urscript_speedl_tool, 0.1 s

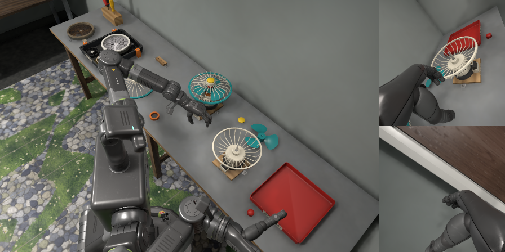R 223 620 161, 98 -12 16, 16 -2 -99, 96, tips 15 -12 123, 21 106 124, 4 106 125, -13 107 122, -28 104 102. L 62 1097 843, 20 98 -6, -94 21 28, 65, tips 15 -7 125, 24 -87 126, 7 -87 126, -10 -40 65, -22 -40 59. Base. Camera 1298, 1 80 60, 100 -1 0

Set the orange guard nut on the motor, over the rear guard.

speedl(in_tool([0.000, 0.000, 0.000, 0.00, 0.00, 0.00]), a=5) # right
rq_move(0) # right
set_thumb([0.000, 0.000, 0.000]) # right
set_index([0.000, 0.000, 0.000]) # right
set_middle([0.000, 0.000, 0.000]) # right
set_ring([0.000, 0.000, 0.000]) # right
set_little([0.000, 0.000, 0.000]) # right
speedl(in_tool([-0.095, 0.212, 0.012, -0.14, -0.18, -0.48]), a=5) # left
rq_move(72) # left
set_thumb([0.000, 0.000, 0.000]) # left
set_index([0.000, 0.000, 0.000]) # left
set_middle([0.000, 0.000, 0.000]) # left
set_ring([0.000, 0.000, 0.000]) # left
set_little([0.000, 0.000, 0.000]) # left
set_base([0.000, 0.000, 0.00])
